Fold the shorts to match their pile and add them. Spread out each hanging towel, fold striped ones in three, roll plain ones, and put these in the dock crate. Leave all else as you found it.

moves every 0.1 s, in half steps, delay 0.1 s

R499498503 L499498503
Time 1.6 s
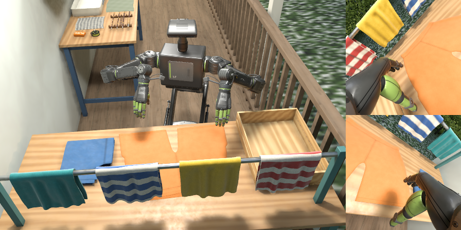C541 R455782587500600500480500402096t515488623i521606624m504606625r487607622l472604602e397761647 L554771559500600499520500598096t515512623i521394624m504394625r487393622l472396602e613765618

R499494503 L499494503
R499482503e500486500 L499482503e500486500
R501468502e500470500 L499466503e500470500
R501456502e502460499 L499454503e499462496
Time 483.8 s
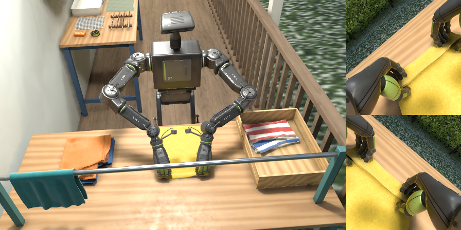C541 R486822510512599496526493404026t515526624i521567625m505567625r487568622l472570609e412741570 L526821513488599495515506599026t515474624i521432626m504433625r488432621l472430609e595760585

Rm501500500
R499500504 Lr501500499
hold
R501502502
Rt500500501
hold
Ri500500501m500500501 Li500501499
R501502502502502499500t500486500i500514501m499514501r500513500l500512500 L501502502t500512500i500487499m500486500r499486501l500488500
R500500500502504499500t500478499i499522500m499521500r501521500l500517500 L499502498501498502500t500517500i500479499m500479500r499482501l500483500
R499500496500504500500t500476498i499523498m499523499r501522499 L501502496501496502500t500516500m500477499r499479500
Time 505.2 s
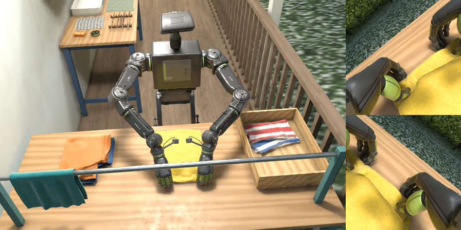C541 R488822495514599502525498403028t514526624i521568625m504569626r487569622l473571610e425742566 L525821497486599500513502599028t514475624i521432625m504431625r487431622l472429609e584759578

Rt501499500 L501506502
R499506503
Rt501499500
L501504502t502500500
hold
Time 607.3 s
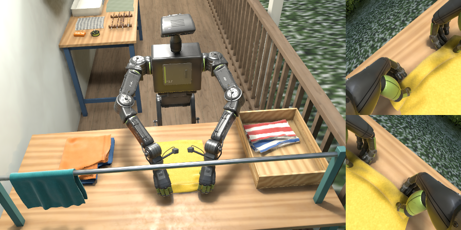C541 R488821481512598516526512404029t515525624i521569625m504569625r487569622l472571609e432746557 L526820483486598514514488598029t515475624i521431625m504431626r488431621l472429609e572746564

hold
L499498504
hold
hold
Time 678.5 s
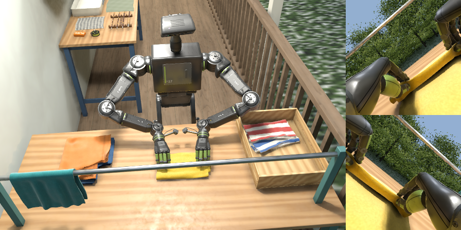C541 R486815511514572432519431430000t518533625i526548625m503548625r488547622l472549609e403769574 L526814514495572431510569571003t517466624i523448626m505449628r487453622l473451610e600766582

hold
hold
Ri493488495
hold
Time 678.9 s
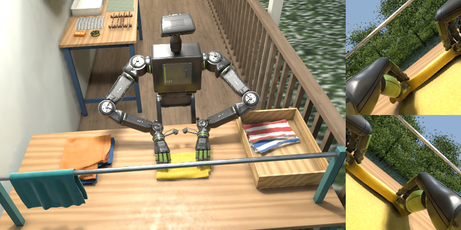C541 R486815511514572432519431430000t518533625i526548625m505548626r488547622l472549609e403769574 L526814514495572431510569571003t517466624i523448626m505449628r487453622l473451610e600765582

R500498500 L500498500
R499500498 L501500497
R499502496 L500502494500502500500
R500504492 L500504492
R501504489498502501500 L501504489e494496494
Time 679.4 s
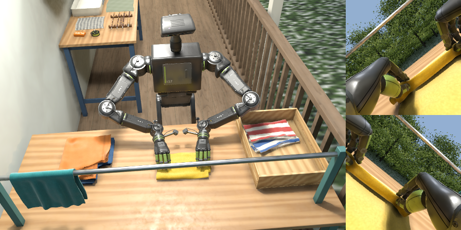C541 R486815510514572432519431430000t518533625i526548625m505548626r488547622l472549609e404769574 L526814512494572431511569571003t517466624i523448626m505449628r487453622l473451610e599766582

R501504489 L501504489
R500504487 L500504487
R500504487 L500504487
R500504487 L500504487
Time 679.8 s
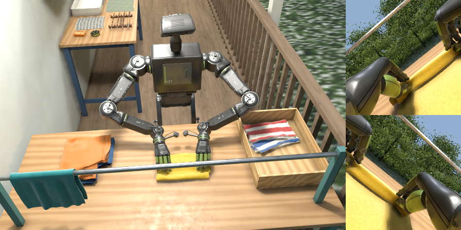C541 R487817507513572432519431431000t518533625i526548625m505548626r488547622l472549609e405770573 L526816509494572431511569571003t517466624i523448626m505449628r487453622l473451610e598765581

R500504487 L500504487
R501504489 L501504489
R500504494 L502504493
R499504496
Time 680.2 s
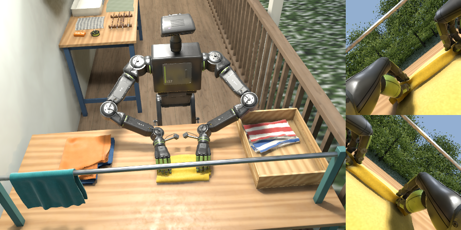C541 R487818505513572432519430431000t518534625i526548625m505548626r488547622l472549609e406770573 L526817507494572431511569571003t517466624i523448626m505449628r487453622l473451610e597766580

L502502499
R500500500500500500500
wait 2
R497498499 L500496500
R497494499 L501492497
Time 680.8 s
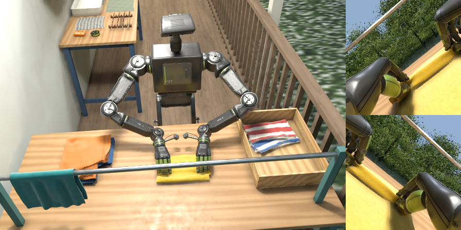C541 R487818504514572432519430431000t518534625i526548625m505548626r488547622l472549609e406770573 L526817506494572431511569571003t517466624i523448626m505449628r487453622l473451610e597766580

R499488496 L501488496
R500482494500498500500 L500484494
R500480492502498499500e500482492 L502480493
R501482489 L501480491500500500500e500484494
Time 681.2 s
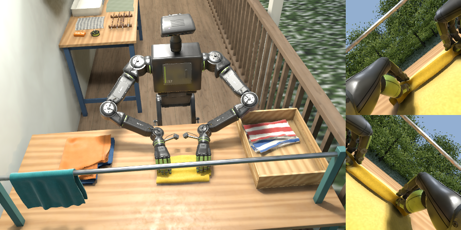C541 R487815503514572432519431430000t518533625i526548625m505548626r488547622l472549609e406768572 L526814505494572431511569572003t517466624i523448626m505449628r487453622l473451610e598764580

R501482489 L501482489e500480492
R500482487 L500484487e498488494
R500486487503500501500 L500484487502500499500
R502486487 L502486485
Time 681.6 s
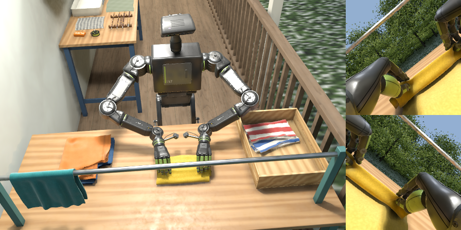C541 R487812500514573433519431430000t518533625i526548625m505548626r488547622l472549609e406765571 L527811502494573432511569572003t517466624i523448626m505449628r487453622l473451610e597761578

R502488485502500499500 L502488485503500501500
R502490485504500499500 L502490485503500501500
R502490485 L501490483502500499500
R499492484503500501500 L502492485502500499500
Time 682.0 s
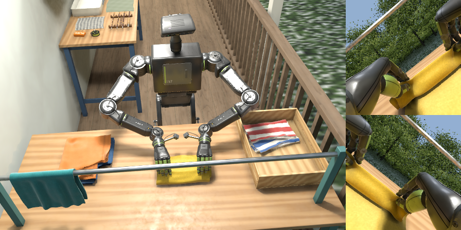C541 R487810496514574435519433428000t518533625i526548625m505548626r488547622l472549609e407764569 L527809498494574433511567573003t517466624i523448626m505449628r487453622l473451610e597760578

R500494485503500501500 L500494487503500501500
R500496492 L501496491
R499496496 L501496497502500499500
hold
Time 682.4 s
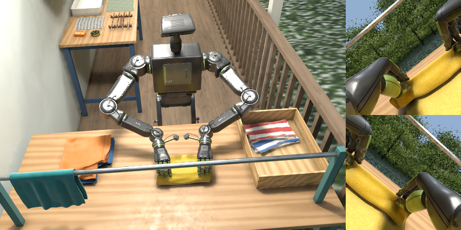C541 R487810494514576436520435427000t518533625i526548625m505548626r488547622l472549609e407763569 L527809496494575435511566575003t517466624i523448626m505449628r487453622l473451610e596759577

L499498503
hold
hold
hold
R500500506 L500498506498500501500
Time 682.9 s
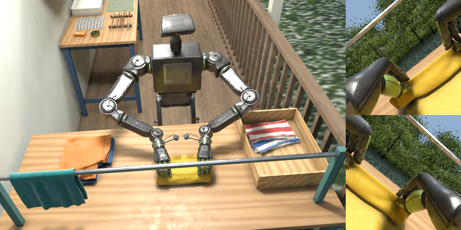C541 R487810493514575436520434427000t518533625i526548625m505548626r488547622l472549609e407763569 L527809496494576435511565575003t517466624i523448626m505449628r487453622l473451610e596759577

R499500511 L501500510
R499500517498500501500 L500502515497500499500e500500500
R500502519496500499500 L499502517496500499500
R500504519496500499500 L498502520
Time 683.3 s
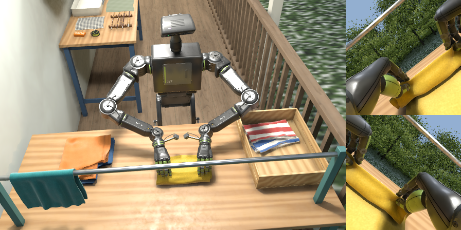C541 R487810496514575435520433428000t518533625i526548625m505548626r488547622l472549609e407764570 L527809498494574433511567573003t517466624i523448626m505449628r487453622l473451610e597759577

R500504519 L498504520496500501500
R498506520498500501500e501504502 L500506519496500499500
R500506519498500501500e501504502 L500506519
R500506519497500499500e501506502 L500508519498500501500
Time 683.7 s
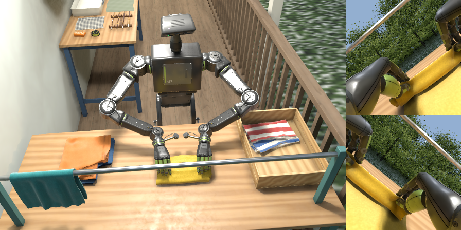C541 R487812500514573433520432429000t518533625i526548625m505548626r488547622l472549609e406765571 L527811502494573432511569572003t517466624i523448626m505449628r487453622l473451610e597762579

R500508519497500499500 L499508517498500501500
R499510517498500501500 L499508517
R499508517 L499508517
R499510517 L499510517
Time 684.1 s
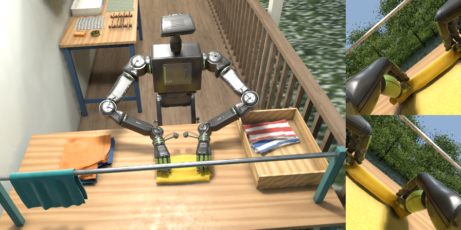C541 R487814504514572433519431430000t518533625i526548625m505548626r488547622l472549609e405767572 L526813506494572431511569571003t517466624i523448626m505449628r487453622l473451610e598764580

R498510515 L498510515
R500508513 L500508513
R499506509 L499506509
L500502506
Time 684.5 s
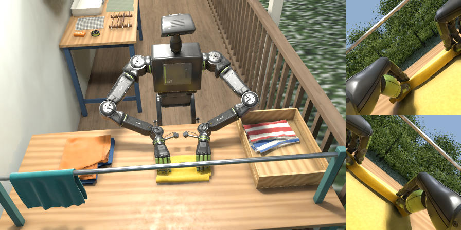C541 R487816506514572432519431430000t518533625i526548625m505548626r488547622l472549609e405769573 L526815508494572431511569571003t517466624i523448626m505449628r487453622l473451610e598765581

R499500503
R501498502
hold
R501498502
R500500506509500501500t498515494i495494497m499501498r499506501l499506501 L499500503508500500500t500485495i498508497m499503496r500494501l499495500e500486494
R501502510520500502500t497500499i496511501m499515501r499513501l498516501 L499502504519502500500t499501499i499492500m498490498r500487501l498486501
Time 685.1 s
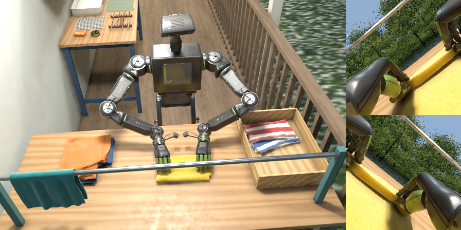C541 R487817506514573433519432430000t518533625i526548625m505548626r488547622l472549609e405769573 L526816508494573432511568572003t517466624i523448626m505449628r487453622l473451610e598764580

R500498508523500501500t497489500i497521501m499520501r499523501l500523500 L499500504523502501500t498511500i499483500m499484499r500477500l499479500
R498496507523498501500t499487500i498522500m500517500r500517500 L501496504523500501500t498514500i499481499m500482498r500483500l500483500
R499494504523498501500t499487501i498519499m500514499r501509499 L501492502523500501500t498513500i499484498m500486499r501491499l501491499
R499492504523500501500t500495500i499508499m500507499r501506499l501505499e500466487 L501492502523502501500t499506500i499493499m500494499r500494499l501493499
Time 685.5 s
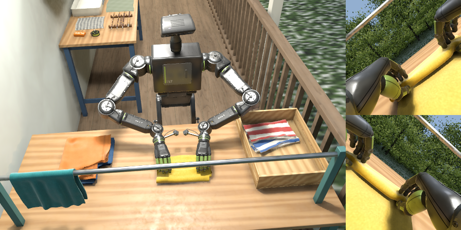C541 R486817508513584447521445419029t515524624i522569626m504567626r487568622l471571610e404764571 L526816509493583445511555583030t515476624i522431626m504431626r487432622l472431610e599759579

R499492503524500503500i499501500m500503500 L501492502523502501500t500501500i500499500
R499492503524498503500 L501492504523502501500
R499492504523498501500 L501492504525500501500e499462490
R499490503523498501500 L501490504523500501500e496458489
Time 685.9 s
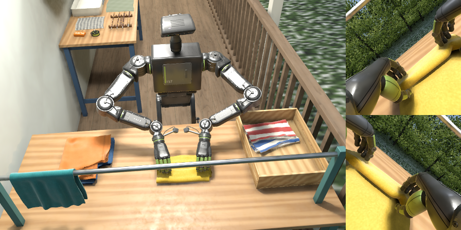C541 R486817509512592463522461411036t515521624i521572626m504572625r488573622l472575609e404757569 L526816510492592461512539591037t515479624i521427626m504427625r487427621l472425609e600752578

R500490500524498503500 L501490502523502501500
R501488497524498503500 L501490497523502501500
R503486489523500501500 L500486492523502501500
R504482480523500501500 L498482488525502501500
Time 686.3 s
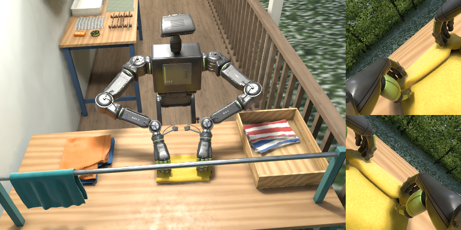C541 R486815509511597480524478405036t515521624i521572626m504572625r488573622l472575609e405750567 L527814510491597478513523597037t515479624i521428626m504427625r487427621l472425609e598744575

R504480474523498501500e526458482 L498480480525500501500
R503478468523498501500 L502480472523500501500
R502480460523500501500 L503480463523502501500
R503484455523500501500 L505482455521502502500
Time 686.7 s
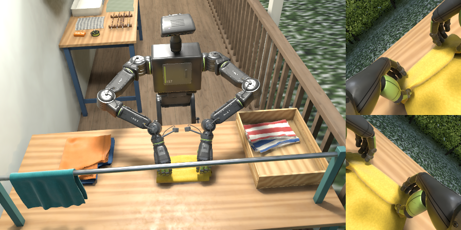C541 R487811502510599500525498403036t515521624i521572626m504572625r488573622l472575609e411742563 L527811504491600499514502599037t515479624i521428626m504427625r487427621l472425609e593737572

R503488449521498502500 L504486446520500502500
R504490451517498501500 L503492449517500501500
R504494472509500501500 L499496471511500501500e466506483
R502496493503500501500 Le486498494
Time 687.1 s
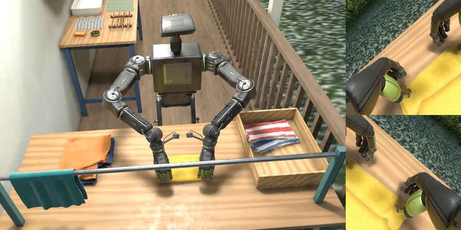C541 R488810492509599513525510404036t515521624i521572626m504572625r488573622l472575609e420741559 L527809494490599511514490599037t515479624i521428626m504427625r487427621l472425609e585736568

hold
R499496504
hold
hold
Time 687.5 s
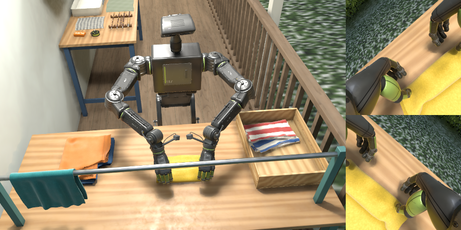C541 R488809492509599513525511404036t515521624i521572626m504572625r488573622l472575609e420741559 L527809495490599512514490598037t515479624i521428626m504427625r487427621l472425609e585736568

L500500500
R501500502 L501500502
hold
R499498503
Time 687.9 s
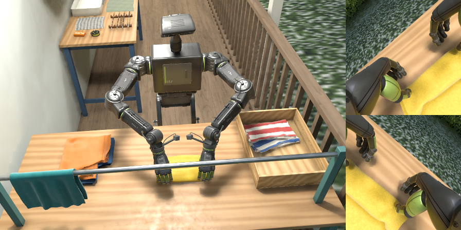C541 R488810492509599513525511404036t515521624i521572626m504572625r488573622l472575609e420741559 L527809494490599512514490598037t515479624i521428626m504427625r487427621l472425609e585736568

hold
hold
R501502504 L499502503
R502510506502500499500 L499510504502500499500
R502518508504500501500 L497516505504502501500
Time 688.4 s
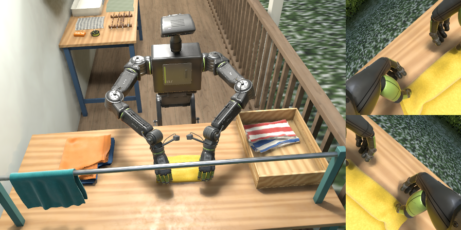C541 R488811492509599514525511404036t515521624i521572626m504572625r488573622l472575609e420742559 L527810495490599512514489598037t515479624i521428626m504427625r487427621l472425609e584737568

R502524508506500500500 L495522506506502500500
R502528508506500500500 L496526508506500500500
R502528508508500500500 L496528508508500500500
R502528508508500500500 L497526505509500501500
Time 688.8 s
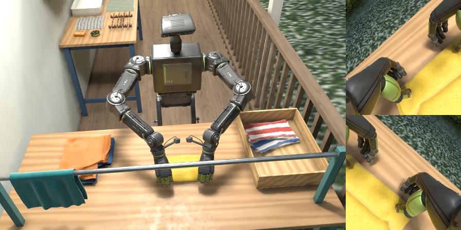C541 R488816493509598518525515405036t515521624i521572626m504572625r488573622l472575609e422746559 L526815495490598517515485598037t515479624i521428626m504427625r487427621l472425609e582741567

R502526506506500500500 L498526507506500500500
R502528506504500501500 L497526505504500501500
R502530506 L497526505
R499528504 L499520504
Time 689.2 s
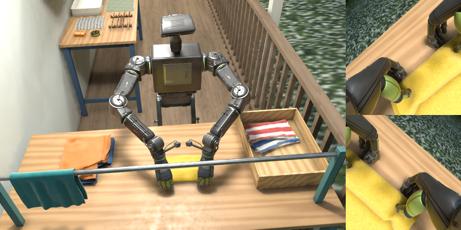C541 R489822494509597522525519405036t514520624i521572626m504571625r488573622l472575609e425749559 L526821496489597521515480597036t514479624i521428626m504428625r487427621l472425609e580744566

L501520504
R499522504m500502501
R499520504t501502501m500503501 L501516504t502499500m500499501
R497516505 L501514504
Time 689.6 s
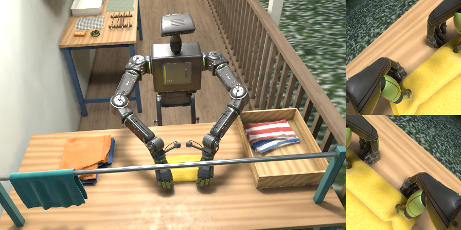C541 R489822494509597522525519405036t514520624i521572626m504570624r488572621l472575609e426750558 L526821496489597521515480597037t514480624i521428626m504429624r487427621l472425609e579745566

R497514505t502503501i501501500 L501512504t502498501m500498502r500500501
R497512503m500504501r499501500 Lt502497501
Rt502503500m499504502 L501510504m500497502
R499510504
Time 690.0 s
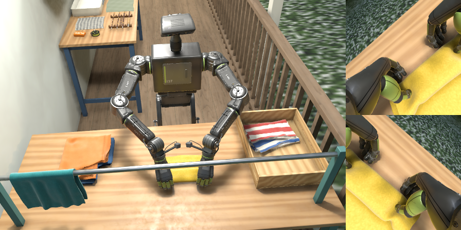C541 R489822494509597523526520405037t515520625i521573626m504572625r487573621l472575609e425750558 L526821496489597522515480597036t514480625i521428626m504429625r487427622l472425609e579745566

L501510504t502497500m500496501
Rm500504501r501500500 Lt502496500
Rt501503499 Lm499495501
Rt501504499 L501510504t502496499
hold
R499510503
Rt500501500i499494500m500496501r500495500l500494500 L503510503497500499500t501493500i500506500m500504501r500506500l500505500
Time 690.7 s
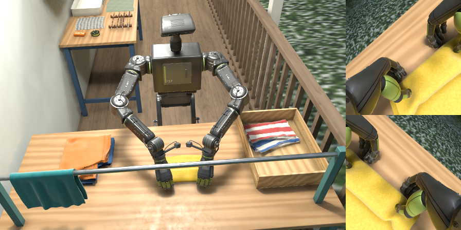C541 R488822494509597523526520405037t515521624i522573626m504572625r488573621l472575609e425749558 L526821496489597522515480597036t515479624i521428626m504428625r487427622l472425609e580745566

R497510503501498502500t500500501m500496500 L502510506496498499500t500499500m500504500
R497510505505498503500t500500501i500493500m500495500l500494500 Li500506500m500505500r500506500l500505500
R498510507507498502500t499500500i500493500m500495500r500495500l500495500 L502510508502500499500i500506500m500506500r500506499l500505500
R496510508508500500500i500494500m500495500l500495500 L502510508504500499500i500506500m500505500r500506500l500505500
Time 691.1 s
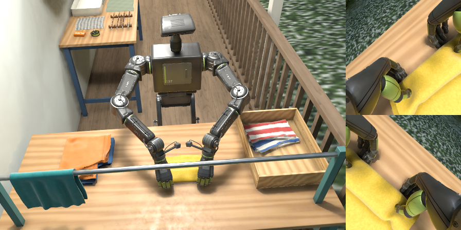C541 R488822494508596525526522406031t515521625i521566626m504568625r488568621l472568609e426750558 L526821496489597520514481597031t515479624i521434626m504433625r487434622l472430609e580745566

R495510506509500501500i500493499m500495500r500495500l501495500 L502510508506500500500i500506500m500505500r500506500l500505500
R495508506509500501500i500493499m500496500r500495500l501495500 L502510508506500500500i500506500m500506500r500505500l500505500
R496508508509500501500t499499500m500496500r500495500l500495500 L502510508506500500500i500507500r500506500l500505500
R495508506509500501500i500495500m500496500r500495500l500496500 L502508506508502500500t500501500i500507499m500506499r500506500l500505500
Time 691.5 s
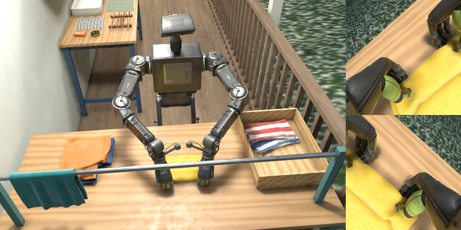C541 R488822494507594532526529408022t516522624i521557625m504560625r488561621l473561609e428750558 L526821496489596526515476596022t516478624i521441626m504440626r487442622l472438609e579745566

R497506505509498501500i500495500m500496500r500495500l500496500 L502508506508502500500i500508499m500506499r500506500l501505500
R497506505507498502500i500495500m500496501r500496500l500496500 Li499508499m500506500r500506500l501505500
Ri500494500m500496501r500496500l500496500 L502506506502500499500m500505500r500506500l500505500
Ri500494499m500496500r500495500l500496500 Li499507498m500505500r500506499l500505500
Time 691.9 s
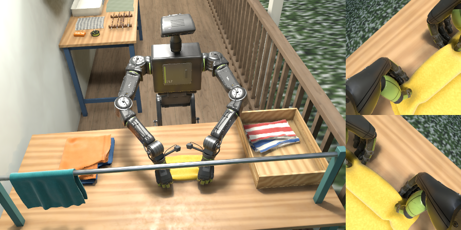C541 R488822494507593537527534410019t516521624i521554626m504556625r488556621l472557609e431751557 L526821497489595529515472595019t516480624i521447626m504446626r487448622l473443609e578746566

Ri500493498m500495500l500495500 Li500506498m500506499l500505500
Rm500495500r500495500l500495500 Lm500506499l500505500
Rm500495500r500495500l500495500 Lt499491499m500501499l500504500
Rt499506500i499499500m500499500r500495500 Lt499482497i499507497m501503498
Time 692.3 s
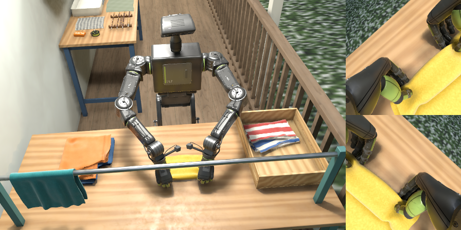C541 R488822495506593537527534410016t516519624i522550625m504551626r488551622l472551609e431751557 L526821497489595530515472595016t517481624i521450625m503451626r487453621l472449609e578746566

Rt499515498i499495498m500498498 Lt500474494i498512495m501505497
Rt500524495i498490496m500496497 Lt501473493i498512495
Rt501528493i498486494m501493497 Lt500476493i499511495m500506497
Rt501527493 Lt501477494m500506498
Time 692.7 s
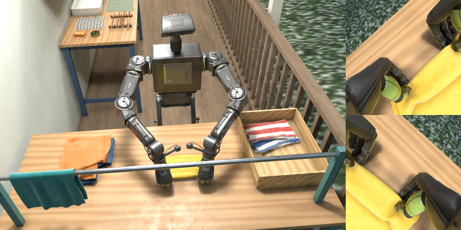C541 R488822495506593537527534410011t516523624i520549625m504549625r488547622l472549609e431751557 L526821497489595530515472595006t517473624i519454624m504452625r487453621l472451609e578746566

Ri500486494m501493498
Rt501526493 Lt501477494m501507498
Rt501527492m500493497 Lt501477493
Rt501528492 Lt501476493
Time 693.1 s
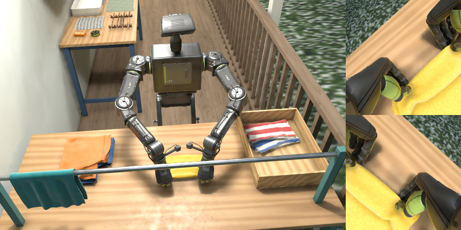C541 R488822495506593537527534410008t517524625i523546624m505547625r488547622l472549609e431751557 L526821497489595530515472595004t517472624i518454624m503453626r487453621l472451609e578746566

R496504501i497489495 L504506501
R495502497496502499500 L505504496496500499500
R496500493491502499500 L506500492493498498500
R494494487485502498500 L508496487491498499500
R493488483481502500500 L509492482489500499500
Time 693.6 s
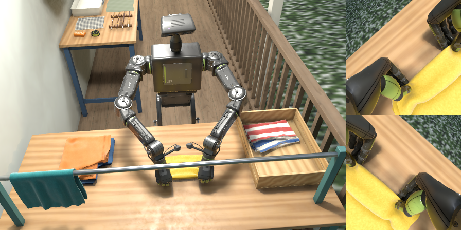C541 R488822494508594533526531408007t517525625i522547625m504547625r488547622l472549609e429751558 L526821496489595528515474595004t517471624i518453624m503453626r487453621l472451609e578746566

R493486485479502498500 L509488482485498498500m501507496
R494486487477502499500 L508486487482498497500
R493484490477502499500 L508484491480498498500
R493484490477502499500 L506484494479498498500
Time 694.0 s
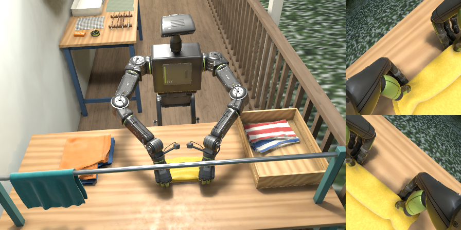C541 R488819490509598519526516405006t517526625i522548625m504548626r488547622l472549609e424748559 L527819492489598517514484598002t517470624i518452625m503453625r487453621l472451609e580744566

R494484494477502499500e482486503 L506482494476498497500e515480502
R494482495477502499500 L507484496476498497500e514482504
R495482497477502499500 L506484498477498499500
R494484502477502499500 L507484502477498499500
